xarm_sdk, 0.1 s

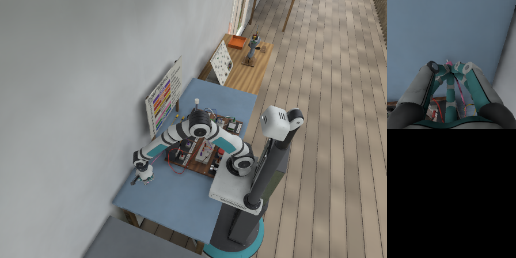R 562 212 864, -1 -8 -100, 45 -89 7, 9, tips 0 -11 145, 10 -4 145, 9 9 146, -9 9 146, -10 -4 145. Base. Camera 70 810 2196, 21 -62 -76, -93 -37 4
arm.set_servo_cartesian([561.9, 211.5, 863.9, 176.2, 2.3, 26.7])
arm.set_gripper_position(46)
arm.move_thumb(0.0, -11.3, 145.2)
arm.move_index(10.1, -3.6, 145.2)
arm.move_middle(9.2, 9.2, 146.1)
arm.move_ring(-9.1, 8.8, 146.0)
arm.move_little(-10.3, -3.8, 145.1)
base.move(0.0, 0.0, 0.0)

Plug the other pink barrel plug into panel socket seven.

arm.set_servo_cartesian([558.1, 205.3, 861.4, 161.3, 1.9, 32.9])
arm.set_gripper_position(0)
arm.move_thumb(0.0, -8.0, 143.7)
arm.move_index(6.3, -2.4, 142.6)
arm.move_middle(3.4, 4.6, 142.6)
arm.move_ring(-4.0, 4.6, 142.4)
arm.move_little(-6.3, -2.5, 142.5)
base.move(-0.1, 0.0, 0.0)
